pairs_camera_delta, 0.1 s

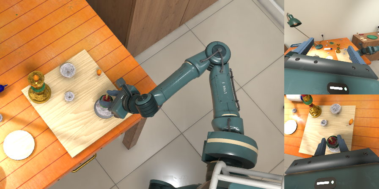R -123 13 1658, -66 -11 74, 52 -77 36, 37. L -138 287 1158, -51 -80 31, 79 -31 53, 110. Base. Camera 1687, 12 -34 -93

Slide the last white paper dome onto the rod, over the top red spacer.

R: position x=+2 y=-2 z=-7 | L: position x=+0 y=+0 z=+0 | base forward=+0 left=+0 turn_left=+0.0
